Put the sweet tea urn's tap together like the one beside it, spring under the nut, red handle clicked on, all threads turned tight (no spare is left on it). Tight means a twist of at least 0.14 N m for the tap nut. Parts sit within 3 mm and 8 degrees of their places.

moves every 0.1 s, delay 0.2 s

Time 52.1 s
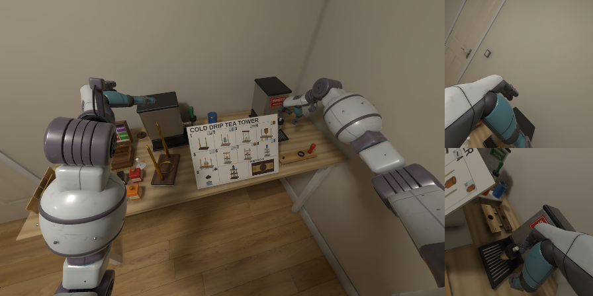C547 R589633435512598513424501565033t522523653i521599655m508554593e619591306 L432557361532534589592511463119t521513652i530370654m506370654e409641252

R481497509491479505500
R482506508493484504500
R488511506495490503500
R495516502497495501500
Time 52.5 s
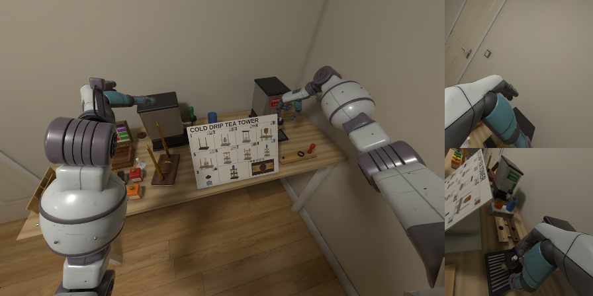C547 R583629438502600503408500540030t522523653i522593655m508554593e606580320 L432557362532534589592511463119t521513652i530370654m506370654e409641252

R499517500
R500516499
R500513500
R500508501
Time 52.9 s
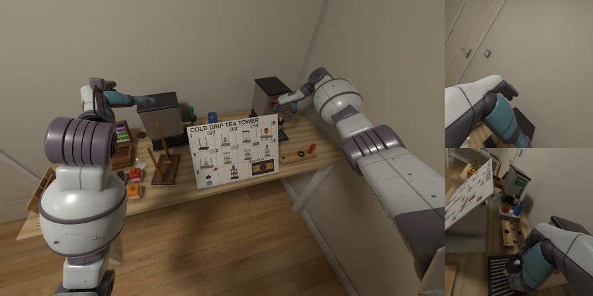C547 R581636439500600500406500533030t522523653i522593655m508554593e600579324 L432557362532534589592511463119t521513652i530370654m506370654e409641252

hold
hold
hold
hold
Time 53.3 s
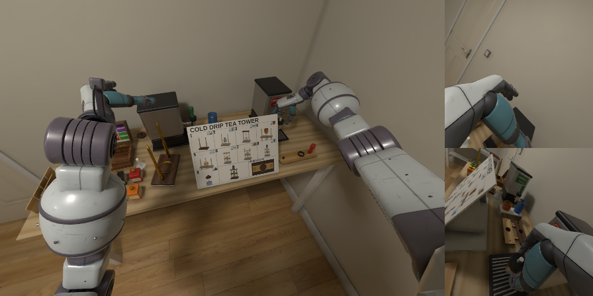C547 R581638439500600500406500534030t522523653i522593655m508554593e599579324 L432557361532534589592511462119t521513652i530370654m506370654e409641252

hold
Rt500503500i501496500
Rt500504500i501494500
Rt500504500i501494500
Rt500504500i500499500
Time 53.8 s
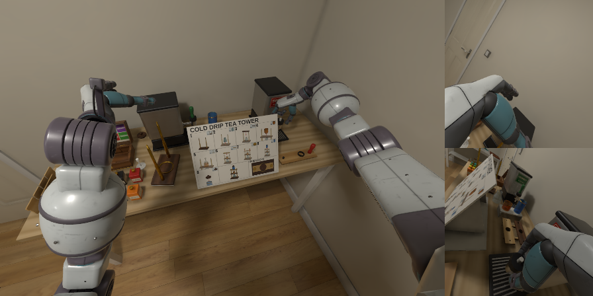C547 R581638439500600500406500534027t522525653i522590655m508554593e599579324 L432557362532534589592511462119t521513652i530370654m506370654e409641252

Rt500504500
Rt500504500
Rt500504500
Rt499504500
Rt500504499i501493499m500500499
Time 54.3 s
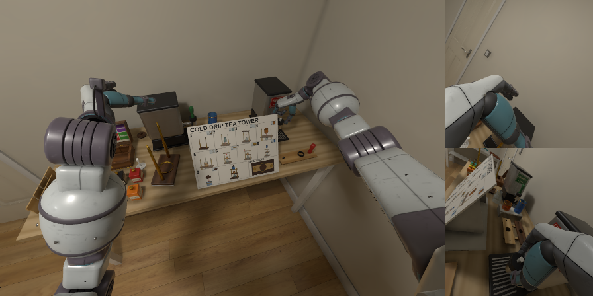C547 R581638439500600500406500534021t522531654i522590655m508554593e599579324 L432557362532534589592511462119t521513652i530370654m506370654e409641252

Rt500509498i501487498m500500496
Rt501514496i502482496
Rm500500496
R500500500500505500500t501515496m500500496
R500500500500516500500m500500496
R501500499500524500500m500500496e528525473
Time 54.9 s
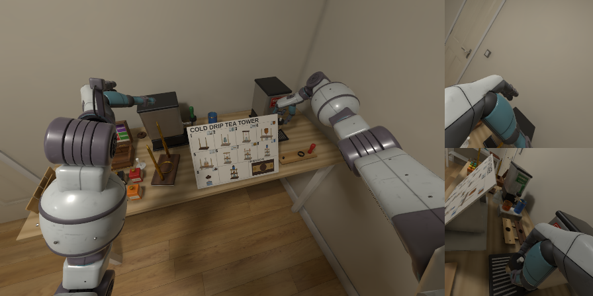C547 R581638439500600500406500534020t522531653i522587655m508554588e600580323 L432557361532534589592511462119t521513652i530370654m506370654e409641252

R501500499501527500500
R501500500501527500500m500500496
R501499500501527501500
R501499500501528500500t505516497m500500496
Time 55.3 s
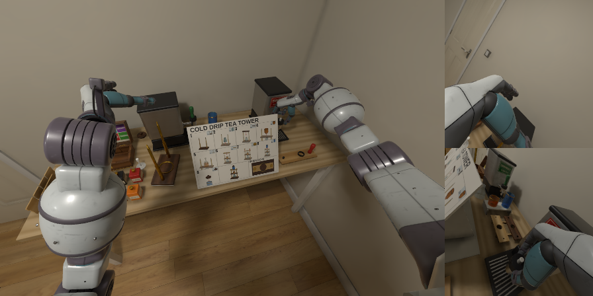C547 R581638439501600500426501567019t519531653i523587655m509555583e610590313 L432557361532534589592511462119t521513652i530370654m506370654e409641252

R501500500501528500500
R502499500501522500500m500501498
Rt509516497
R501500500500504500500
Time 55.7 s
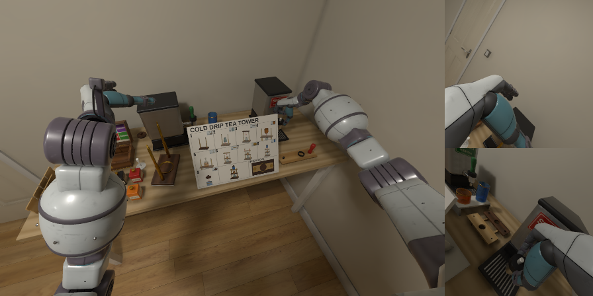C547 R581638438500600500454500589019t516531653i523587655m509555579e616595306 L432557361532534589592511462119t521513652i530370654m506370654e409641252

hold
hold
hold
R499500499500501500500t504508499i501493499
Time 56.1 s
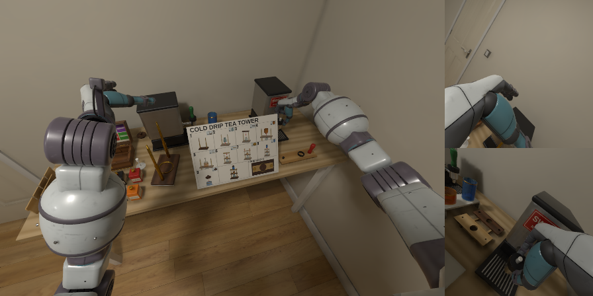C547 R582638438500600500457500590019t519532653i523587654m509555579e616595305 L432557361532534589592511462119t521513652i530370654m506370654e409641252

R498500499500502500500t501500500i501500500
Rt500499500i500501500
hold
Rt501499500i499500500
R499499500t501499500i500501500
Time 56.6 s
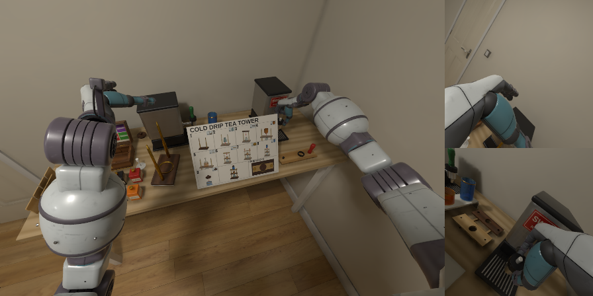C547 R581638438500600501459499591022t518530653i523589655m509555579e616595305 L432557361532534589592511462119t521513652i530370654m506370654e409641252

R500494500t501495500i499505500m500500501
R500486500t503492500i499506500m500499506
R500477500t503494500i499504500m500500507
R503473498500499499500t502497500i500501500m500500507
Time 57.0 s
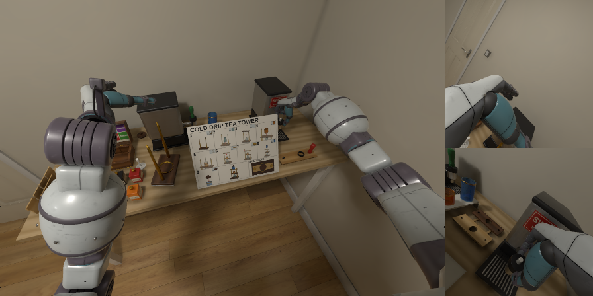C547 R581636438500600501459499591028t519525653i522593655m509555581e616594305 L432557361532534589592511462119t521513652i530370654m506370654e409641252

R518479485503493497500t501500500i500498500m500500507
R535488472506487495500m500499506
R544496464507484495500i500499500m500499505e544497461
R545499464507484495500
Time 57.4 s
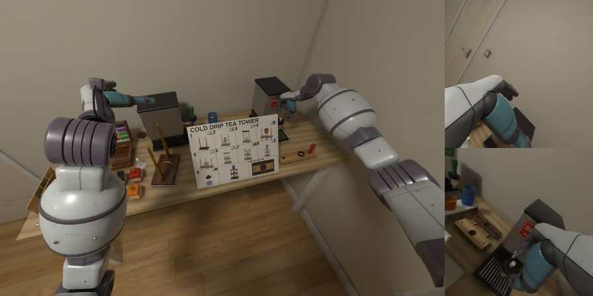C547 R586628434503600504453498588031t521523653i521593655m509555589e625592300 L432557361532534588592511462119t521513652i530370654m506370654e410642251

R543507465507484494500
R541514466507483494500
R541520467507483494500
R540524468507484494500
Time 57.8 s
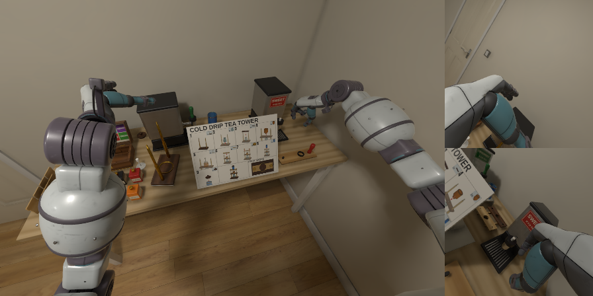C547 R606629419510598518431494572030t521523653i522593655m509554592e641591283 L432557362532534588592511462119t521513652i530370654m506370654e409642252

R535529472506486495500
R527530478505489496500
R515525488503494498500
R506519496
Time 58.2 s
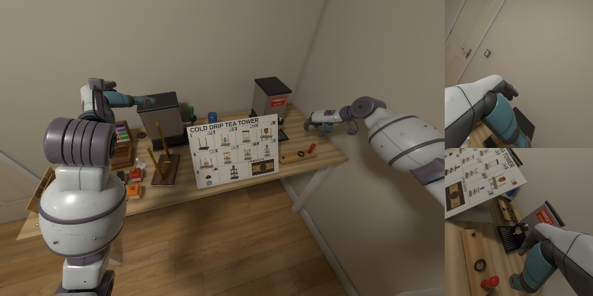C546 R620640408513595530418493556030t521523653i522593655m509554592e649591269 L432557362532534588592511462119t521513652i530370654m506370654e409642252

R501510500
hold
hold
hold
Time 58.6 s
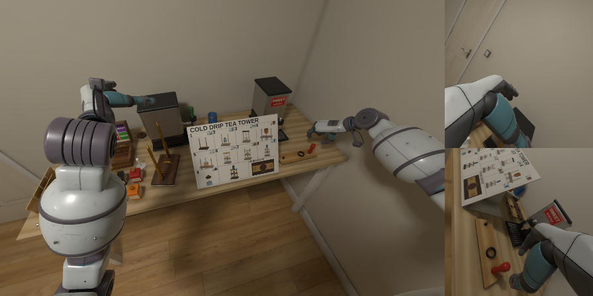C547 R622645407513594531417493555030t521523653i522593655m509554592e649593267 L432557361532534589592511462119t521513652i530370654m506370654e409641252

hold
R500504500
R500508499
R501513499
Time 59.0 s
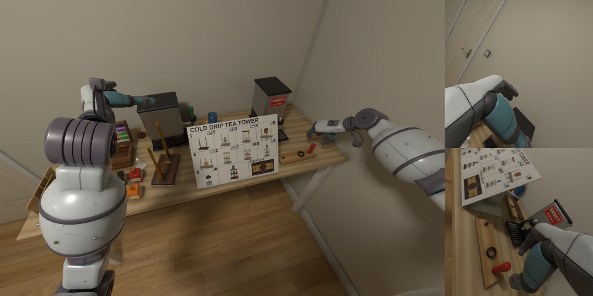C547 R622645407513594531417493555030t521523653i522593655m509554592e649593268 L432557362532534589592511462119t521513652i530370654m506370654e409641252

R502515499
R501516499
R500515500
R500512500
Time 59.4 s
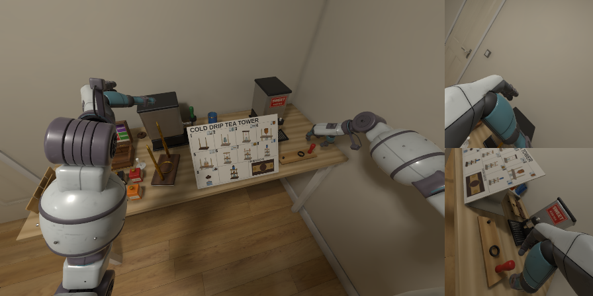C547 R623651406513594531417493555030t521523653i522593655m509554592e647595267 L432557362532534589592511462119t521513652i530370654m506370654e409641252

R500510500
hold
R500502500
hold
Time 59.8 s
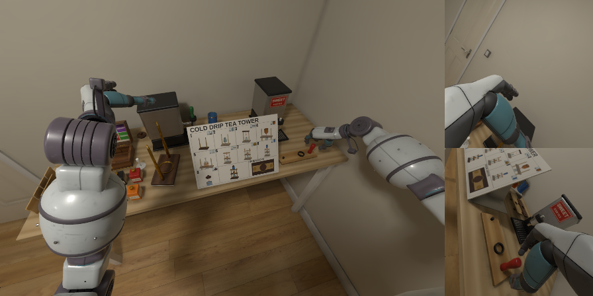C547 R623656406513594531417493555030t521523653i522593655m509554592e646597267 L432557361532534589592511462119t521513652i530370654m506370654e409641252

hold
Rt500501500i500498500
Rt500505500i500495500
Ri501495500
Ri500495500
Rt500503500i500495500
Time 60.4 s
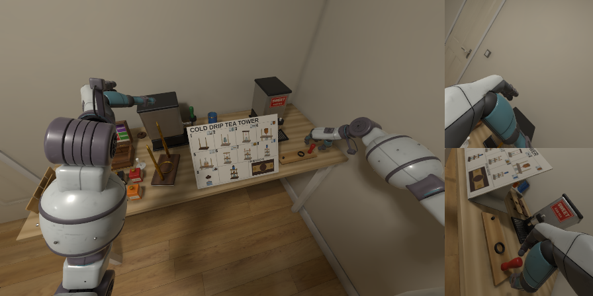C547 R623656407513594531417493555024t521527653i522589655m509554592e646597267 L432557362532534589592511462119t521513652i530370654m506370654e409641252

Rt500503500i500495500
Rt500503500i500495500
Rt500504500i501495500
Rt500504500i501495500
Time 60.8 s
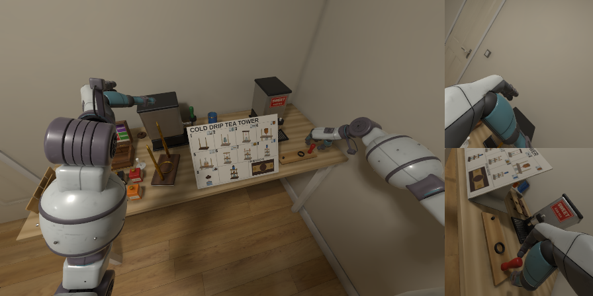C547 R623656407513594531417493555018t521530653i523583655m509554592e646597267 L432557362532534589592511462119t521513652i530370654m506370654e409641252

Rt500504500i501495500
Rt500504500i500495500
Rt500504500i500495500
Rt500504500i500495500
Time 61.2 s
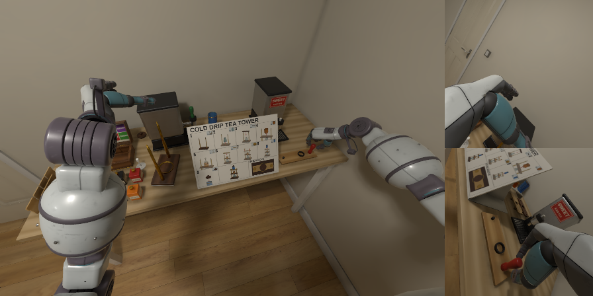C547 R623655407513594531417493555011t521534653i523577655m509554593e646597267 L432557362532534589592511462119t521513652i530370654m506370654e409641252

Rt500500499i500499500
Rt501503499i501496498m500500499
Rt500507498i501492497m500500496
R500499500t501510498i502491497
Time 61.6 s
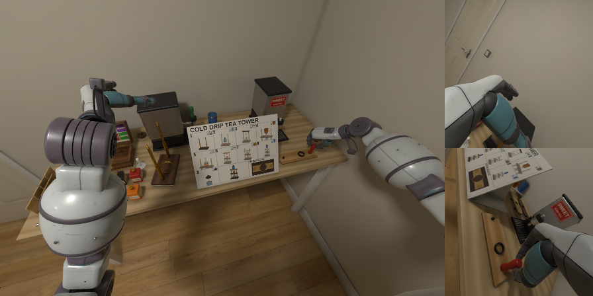C547 R623656406513594531417493555009t521535653i524575655m509554592e646597267 L432557362532534589592511462119t521513652i530370654m506370654e409641252

R500494500i501492498m500500496
R500487500m500500496
R500478500m500500496
R498473501m500500496
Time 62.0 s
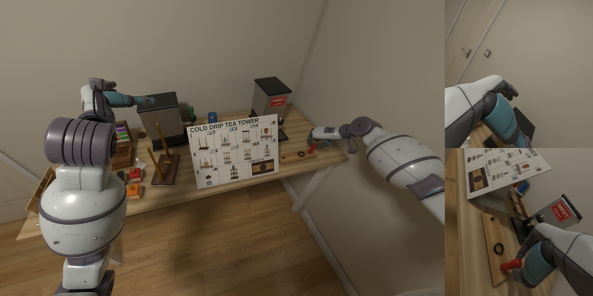C547 R623653406513594531417493555008t521536653i524575655m509554587e647596267 L432557361532534589592511462119t521513652i530370654m506370654e409641252

R490470507m500500496
R481471515
R471472522m500500496e490495524
R466471526
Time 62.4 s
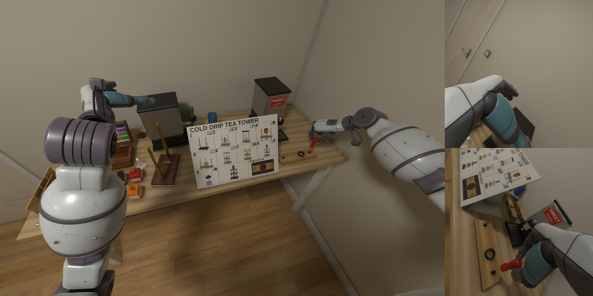C546 R619641409513594531417493555008t521536653i524575655m509554583e647593270 L432557362532534589592511463119t521513652i530370654m506370654e409642252

R464470527
R463472527m500502498
R464471528
R464471527
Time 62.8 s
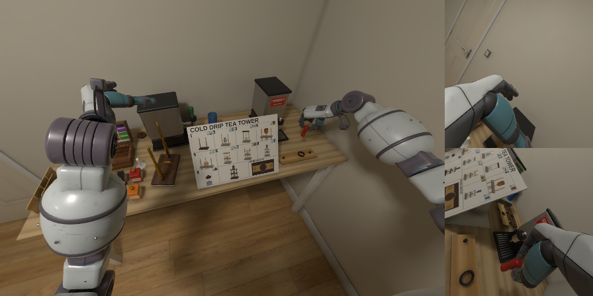C547 R602628422513594531417494555009t521536653i524575655m509555579e641591283 L432557362532534589592511463119t521513652i530370654m506370654e409642252

R464471527
R464472527
R466475526
R470483522
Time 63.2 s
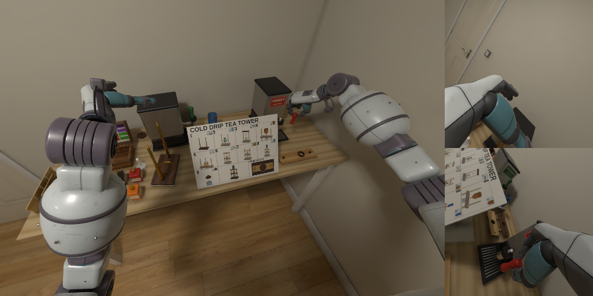C547 R589617432513594531417494555009t521536653i524575655m509556578e630589297 L432557362532534589592511463119t521513652i530370654m506370654e409642252

R481496514
R493507505
R500508501
hold
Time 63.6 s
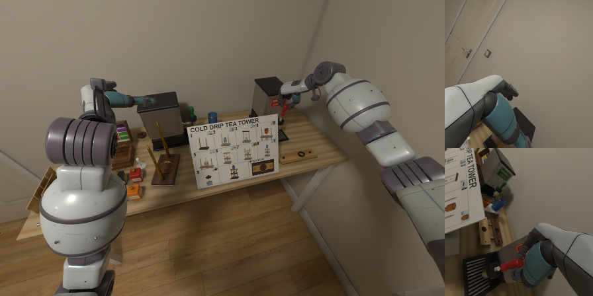C547 R581615438513594530417494555009t521536653i524575655m509556578e624588304 L432557362532534589592511463119t521513652i530370654m506370654e410642252

R500499500
hold
hold
hold
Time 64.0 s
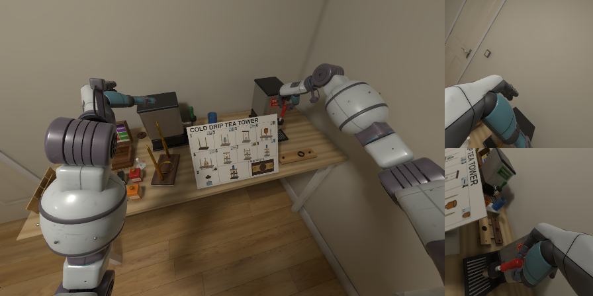C547 R580615438513594531417493555009t521536653i524575655m509556578e623589304 L432557362532534589592511462119t521513652i530370654m506370654e409642252

R500503500
R500507501
R499509501
R499509501
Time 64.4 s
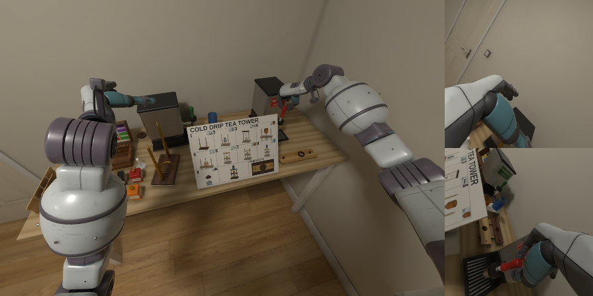C547 R580617438513594531417493555009t521536653i524575655m509556578e623589304 L432557362532534589592511462119t521513652i530370654m506370654e409642252

R500508500
R500508499
R500507499
R500507500
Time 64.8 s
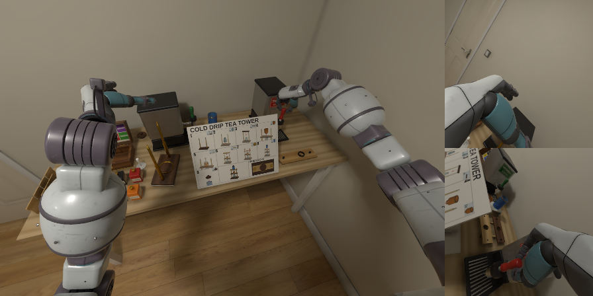C547 R580620438513594531417493555009t521536653i524575655m509556578e623590303 L432557362532534589592511462119t521513652i530370654m506370654e409642252

Rt503509498i501493498
hold
R500500500
hold
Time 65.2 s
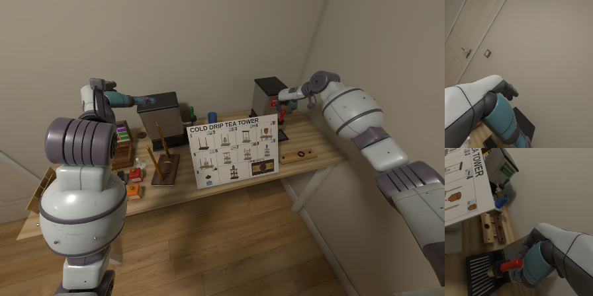C547 R580622438513594531417493555009t522536653i524575655m509556578e622591303 L432557362532534589592511462119t521513652i530370654m506370654e409642252

Rt502513497i502489497m500499501
R500502500t503526492i504476491m500499503
R500504500t505539484i508463482m500499502
R500507500t505540483i508461480
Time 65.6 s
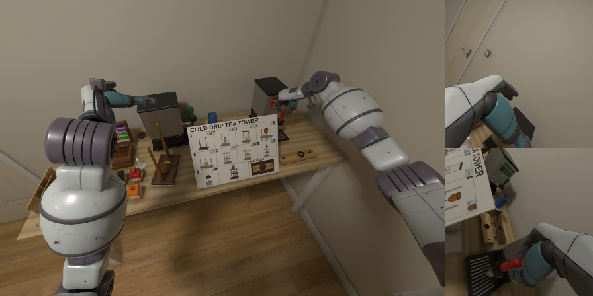C547 R580622439513594531417493555008t522537653i524575655m509555579e622591303 L432557362532534589592511462119t521513652i530370654m506370654e409642252

R500510500t506541482i508460479m500501499
R500514500t506540483
R501517500t507539483i508459479m500501498
R501518500t506539483
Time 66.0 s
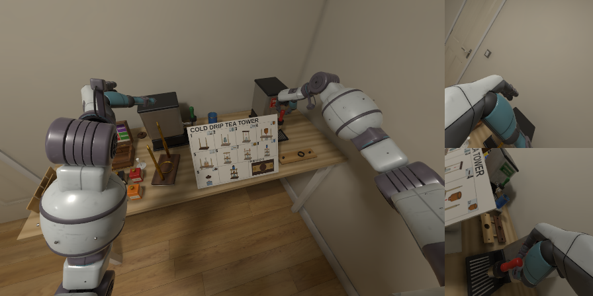C546 R580623439513594532417493555006t520539652i524575655m509556580e622592304 L432557362532534589592511462119t521513652i530370654m506370654e410642252

R501519501
hold
hold
R502514501
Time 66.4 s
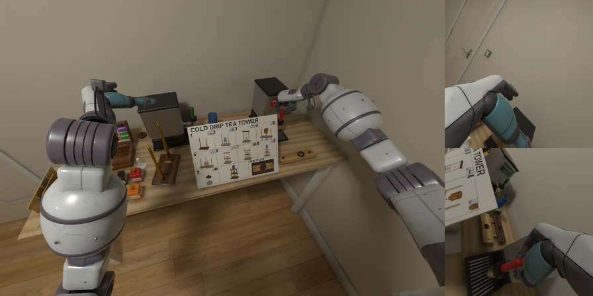C546 R580623439512594532417492555006t517539652i524575655m509556578e622592304 L432558362532534589592511462119t521513652i530370654m506370654e410642252

R502510501
R502507501
R502503501
hold
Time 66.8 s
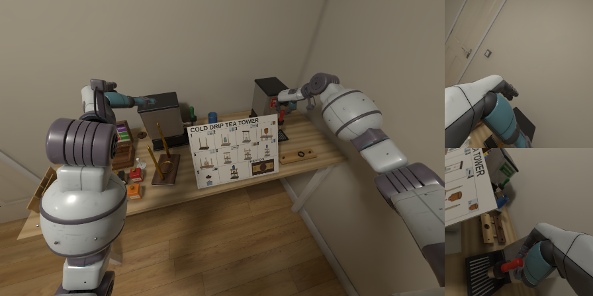C546 R580623439512594532417492555006t517539652i524575655m509556578e623592303 L432557362532534589592511462119t521513652i530370654m506370654e410642252

R501503500
hold
hold
R501502500t508537484i507462481
